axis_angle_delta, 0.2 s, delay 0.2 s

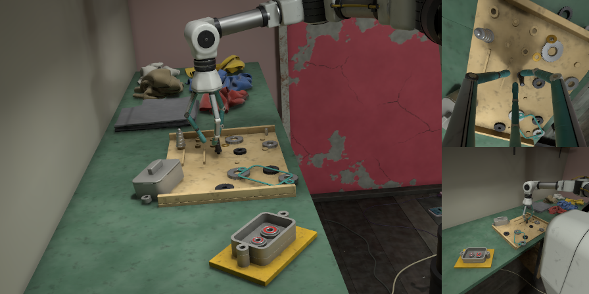R 612 -342 55, 0 0 -100, -100 6 0, 27, tips 0 -20 199, 18 10 199, -17 10 199. Base. Camera 443 1108 608, 9 -93 -37, -99 -7 -8

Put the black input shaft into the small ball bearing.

position: -0.9 0.0 -0.3; gripper: 2.8; thumb: 0.0 0.0 0.0; index: 0.0 0.0 0.0; middle: -0.1 0.0 0.0
base: 0.0 0.0 0.0
